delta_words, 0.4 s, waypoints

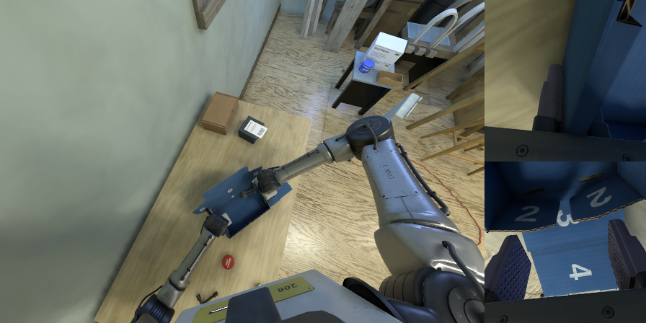R 96 754 145, -1 100 -2, -52 1 86, 72. L -99 843 2, 0 100 0, 83 0 56, 9. Base. Camera 875, 0 93 36, 100 0 0

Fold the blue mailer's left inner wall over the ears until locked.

R right 65 up 15 away 42 tipnear 9 cw 27 tipleft 2 close 29 L down 3 near 1 tipaway 0 close 1 B500500500
